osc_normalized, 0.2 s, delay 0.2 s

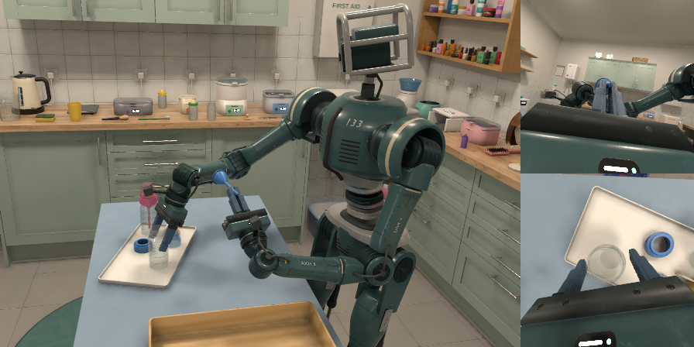R 605 -181 89, 43 0 -90, 2 -100 1, 76. L 453 -8 282, 0 -80 60, -100 0 0, 7. Base. Camera 990 1018 774, -48 -80 -35, -86 50 4

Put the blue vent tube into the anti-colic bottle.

[-0.001, 0.000, 0.066, 0.000, 0.000, 0.000, -0.46, 0.000, 0.000, 0.000, 0.000, 0.000, 0.000, 1.00, 0.000, 0.000, 0.000]
